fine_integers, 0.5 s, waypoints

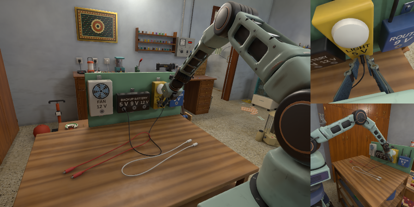R 795 -154 127, 64 0 -76, 0 -100 0, 26. Base. Camera -43 327 470, 84 -44 -33, -44 -90 6
79454,-15421,12747,29487,24,10775,2585,0,0,0

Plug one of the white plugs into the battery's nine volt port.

76249,-15326,13798,29557,-471,10172,2571,-3,0,0
